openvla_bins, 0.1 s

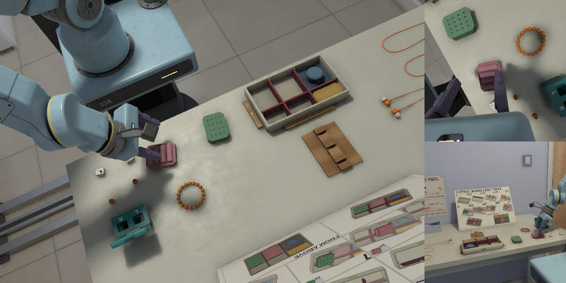R -118 23 655, 65 28 71, 11 89 -45, 65. Base. Camera 1419, -13 -44 -89

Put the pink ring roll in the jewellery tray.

128 128 128 128 128 128 231 128 118 128
